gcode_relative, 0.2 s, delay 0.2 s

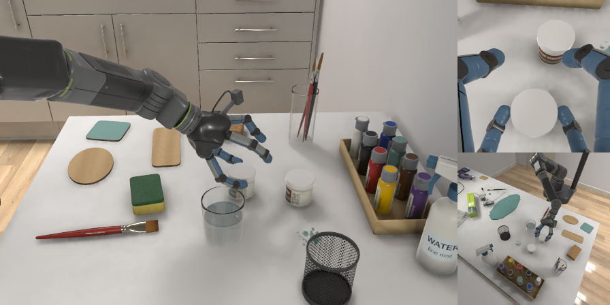R 659 191 845, 77 6 -64, -40 -74 -55, 89, tips 0 -52 147, 51 0 147, 0 53 147, -52 0 147. Camera 600 -590 1375, 1 84 -55, 100 -2 -1

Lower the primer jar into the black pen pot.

G91 G1 X0.0 Y0.0 Z0.0 A0.0 B0.0 C0.0 S70.6
M100 (thumb) 0.0 -1.3 0.5
M100 (index) 3.7 0.0 0.4
M100 (middle) -0.4 3.2 0.3
M100 (ring) -3.6 0.4 0.2
